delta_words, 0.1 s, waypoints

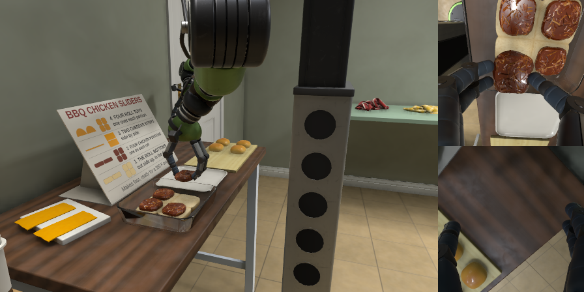R -175 260 1418, -28 93 -23, -52 6 85, 126, tips 0 -75 146, 12 74 147, -12 74 147. L -88 291 779, 1 100 -1, -94 1 35, 43, tips 0 31 146, 12 -29 147, -12 -29 147. Base. Camera 401, 0 27 96, 100 0 0

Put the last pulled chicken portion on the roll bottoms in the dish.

R left 1 away 1 tipaway 0 L down 35 away 1 tipaway 0 close 4t500498500i500502500m500501500 B500500500
